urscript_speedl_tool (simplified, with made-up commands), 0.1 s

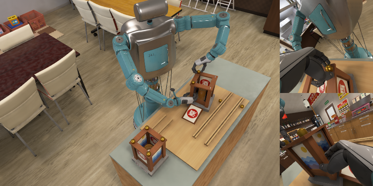R 269 1169 1056, 45 34 83, 88 1 -48, 18, tips 16 29 124, 20 62 125, 4 63 125. L 331 1045 1168, 0 100 0, 100 0 1, 28, tips 15 -26 125, 24 -68 125, 6 -69 125. Base. Camera 2101, -7 73 68, 100 10 0

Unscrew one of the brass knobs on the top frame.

right: speedl(in_tool([0.000, 0.000, 0.000, 0.00, 0.00, 0.00]), a=5)
right: rq_move(246)
right: set_thumb([0.000, 0.000, 0.000])
right: set_index([0.000, 0.000, 0.000])
right: set_middle([0.000, 0.000, 0.000])
left: speedl(in_tool([-0.006, 0.004, -0.002, 0.00, -0.03, 2.07]), a=5)
left: rq_move(168)
left: set_thumb([0.000, 0.000, 0.000])
left: set_index([0.000, 0.000, 0.000])
left: set_middle([0.000, 0.000, 0.000])
set_base([0.000, 0.000, 0.00])
